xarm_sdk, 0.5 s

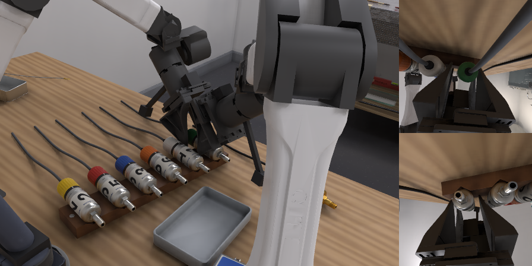R 409 -9 836, 16 70 -69, -98 21 -1, 48. L 417 41 830, -16 -73 -66, 98 -21 0, 49. Camera -172 -339 1267, 73 45 -51, 57 -82 8
right.set_servo_cartesian([408.9, -8.6, 836.3, -179.5, 46.1, -101.7])
right.set_gripper_position(547)
left.set_servo_cartesian([416.8, 40.6, 830.0, -179.9, 48.5, 78.1])
left.set_gripper_position(552)

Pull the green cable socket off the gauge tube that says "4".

right.set_servo_cartesian([409.1, -7.9, 836.0, -179.0, 46.1, -101.2])
right.set_gripper_position(237)
left.set_servo_cartesian([419.9, 41.4, 829.7, -181.2, 47.9, 76.3])
left.set_gripper_position(239)
